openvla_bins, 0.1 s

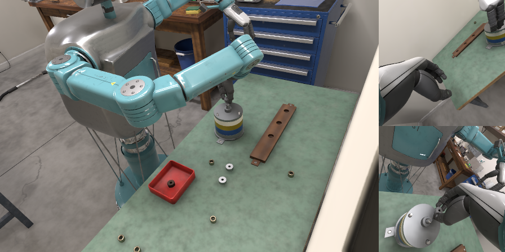R 123 -91 836, 14 75 65, -24 -61 75, 15, tips 15 32 124, 24 62 125, 6 62 125. L 192 -317 991, 14 75 65, -79 -32 53, 30, tips 15 -24 125, 23 -70 126, 6 -69 125. Base. Camera 606, -14 -75 -65

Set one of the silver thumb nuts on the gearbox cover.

128 129 128 128 128 128 0 128 128 128 128 128 128 128 128 128 128 128 128 128 128 128 81 128 128 128 128 128 128 128 128 128 128 128 128
